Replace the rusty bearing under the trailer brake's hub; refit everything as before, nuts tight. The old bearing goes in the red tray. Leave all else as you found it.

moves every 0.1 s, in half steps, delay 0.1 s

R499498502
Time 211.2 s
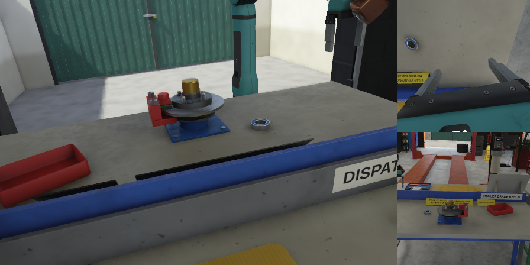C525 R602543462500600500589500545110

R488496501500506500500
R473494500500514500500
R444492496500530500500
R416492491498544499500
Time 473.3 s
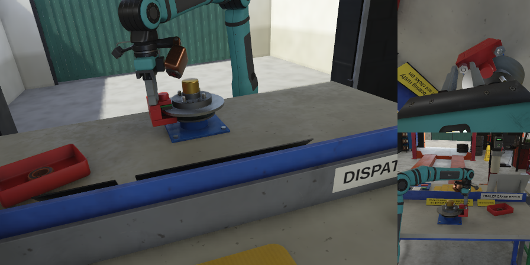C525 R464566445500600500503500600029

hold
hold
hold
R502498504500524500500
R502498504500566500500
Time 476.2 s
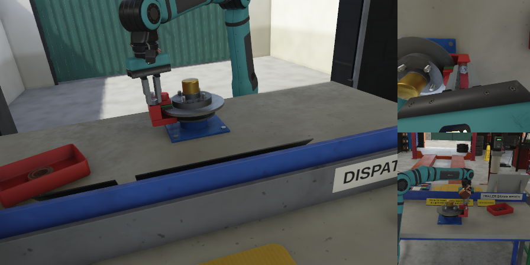C525 R464567445500600500412500452018

hold
R500498504500500500511
hold
hold
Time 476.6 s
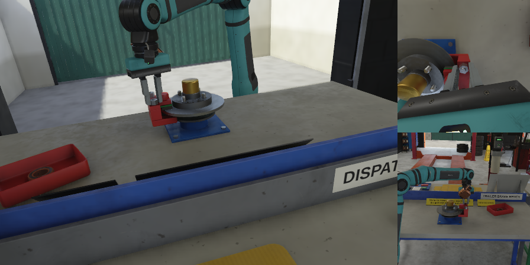C525 R463567445500600500412500453029

hold
R502496501500476500500
R502496501500434500500
R501496503498394499500
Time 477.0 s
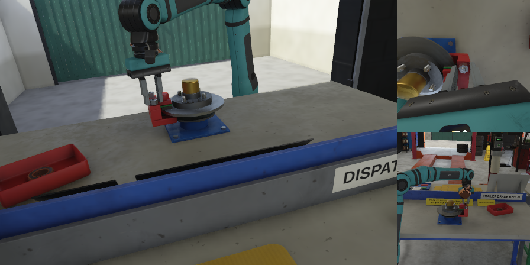C525 R463567445500600500419500442029

R500498503498372499500
R500498503500368500500
R501498502498368501500
R501496502498368501500
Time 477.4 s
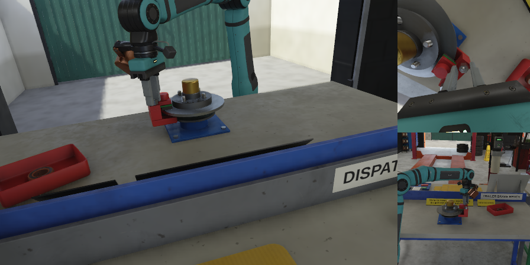C525 R463567445500600500473500404029

R501496504498368500500
R502496504500368502500
R501498502500368502500
R501498503500368500500
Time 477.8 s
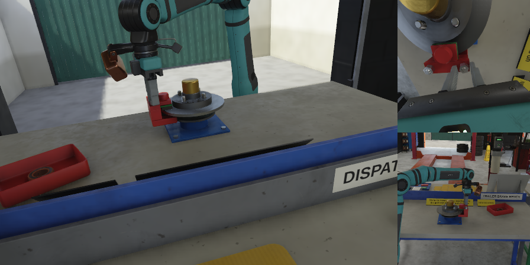C525 R464567445500600500558500419029

R500498503498368499500
R500496503499368499500
R501496502498368501500
R501496502500368500500
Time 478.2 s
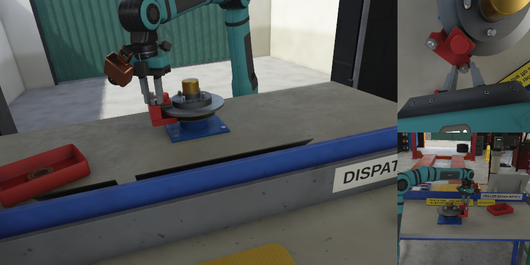C525 R464567445500600500597500475029

R500498502500368500500
R500498504500368500500
R501498502498368500500
R501496503498368499500
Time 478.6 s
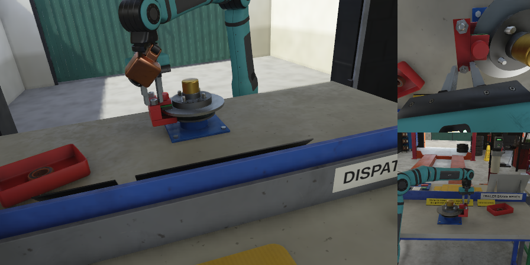C525 R463567445500600500585500552029

R500496503500366500500
R500496503500378500500
R502498503500400500500
R501498502500434500500
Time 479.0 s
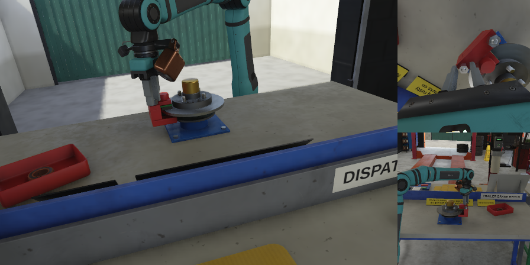C525 R463567445500600500525500597029

R500498502500466500500
hold
R502496504500498500500
R502496504500500500471
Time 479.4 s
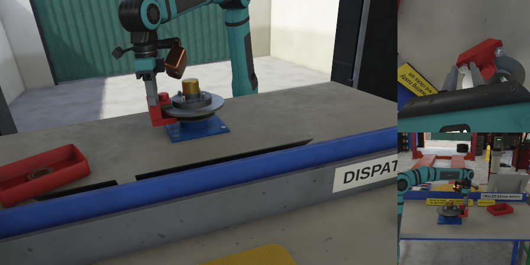C525 R463567445500600500503500600029

hold
hold
hold
R500498502500524500500
R500498502500570500500
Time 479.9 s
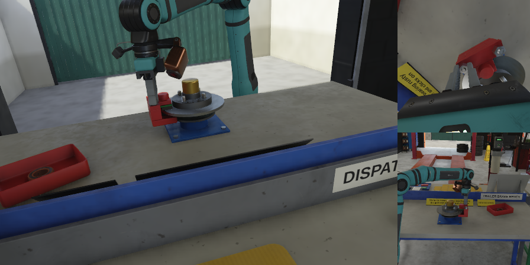C525 R464567445500600500503500600018

R500498502500610500500
R501498504500632500500
R501498504500636500500
R499498503500638500500
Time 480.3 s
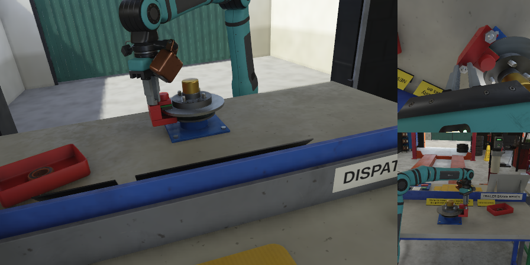C525 R464567445500600500553500585018

R500498503500638500500
R501498503500640500500
R501498503500640500500
R502498502500638500500
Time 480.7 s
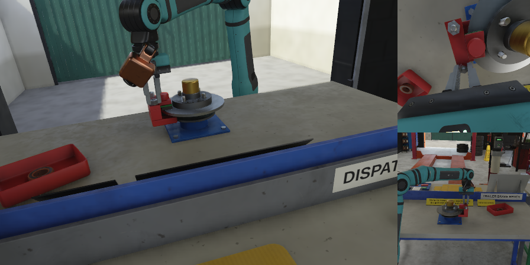C525 R464567445500600500598500518018

R500498502500638500500
R501498504500638500500
R501498502500638500500
R500498503500638500500
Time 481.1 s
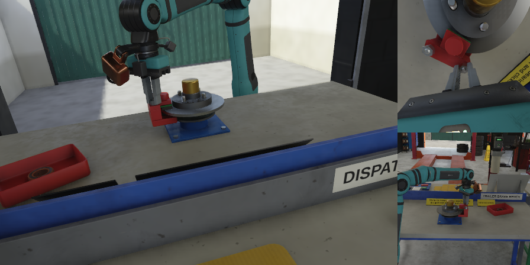C525 R464567445500600500579500439018

R500498503500638500500
R501498503500638500500
R501498502500638500500
R500498502500638500500
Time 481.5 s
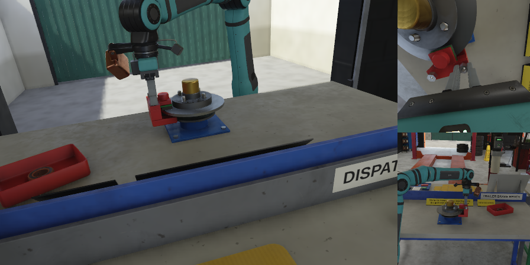C525 R464567445500600500498500400018

R501498504500640500500
R501498502500640500500
R499498503500632500500
R500498503500620500500
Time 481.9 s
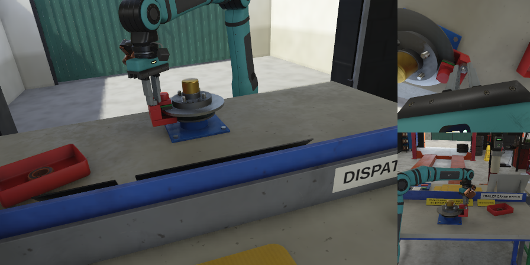C525 R464567445500600500431500427018

R500498503500608500500
R501498503500598500500
R501498502500584500500
R500498502500568500500
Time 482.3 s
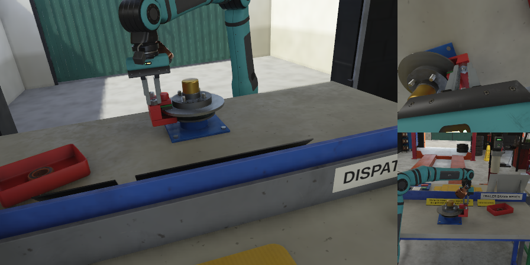C525 R464567445500600500401500487018

R500498504500548500500
R500498504500530500500
hold
hold
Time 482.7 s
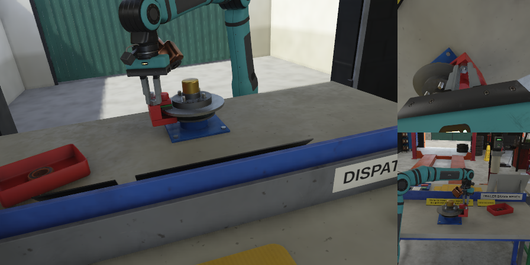C525 R464567445500600500402500518019

hold
R500498502500504500513
hold
hold
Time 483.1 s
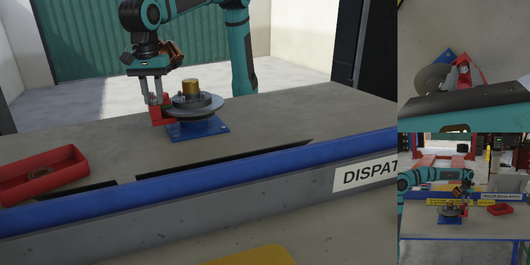C525 R464567445500600500402500520032

hold
R501494504
R501482504
R500466502498500500513
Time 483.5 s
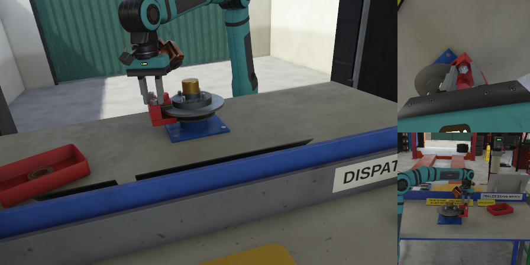C525 R464567445500600500402500521032

R500440502
R500418502500500500518
R501402504
R501402504500500500508
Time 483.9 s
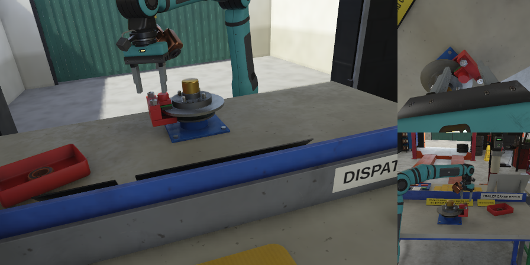C525 R463556445500600500402500521062

R501418504
R500438502
R500466502
R502484502
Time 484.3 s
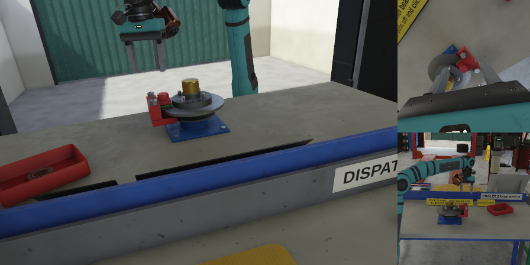C525 R463543445500600500402500521070

hold
hold
hold
hold
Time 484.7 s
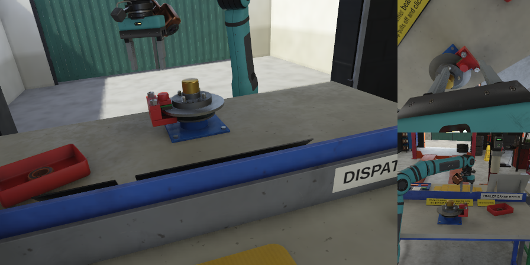C525 R464542445500600500402500521070

hold
hold
hold
hold
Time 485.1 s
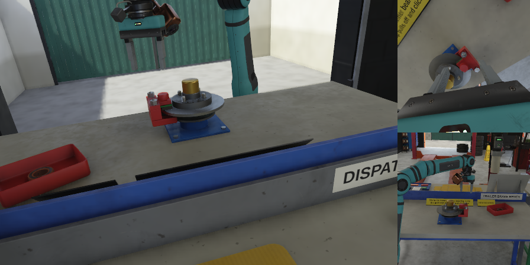C525 R464542445500600500402500521070

hold
hold
hold
hold
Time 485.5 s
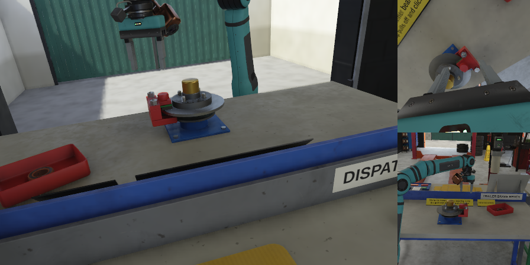C525 R464542445500600500402500521070

done
